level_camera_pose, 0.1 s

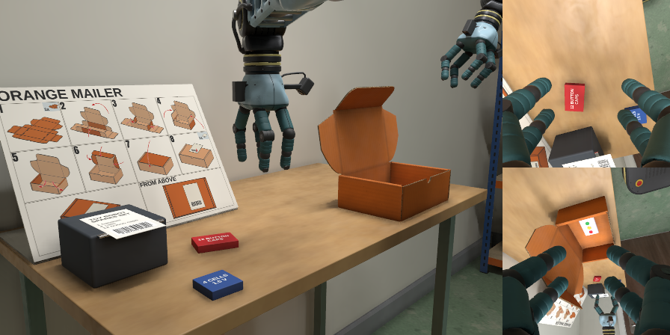R 488 5 1078, -45 87 -22, 45 0 -89, 39, tips 19 -27 131, 19 28 131, -19 27 131, -19 -28 131. L 18 126 729, 0 100 1, 41 1 -91, 68, tips 18 42 131, 19 -42 131, -19 -43 131, -19 43 131. Base. Camera 1057, 0 19 98, 100 1 0
R622501520455587478545500411039t500500500i500500500m500500500r500500500 L504532432500600501541501409068t500500500i500500500m500500500r500500500 B500500500

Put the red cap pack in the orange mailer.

L490535425500600501537501407068
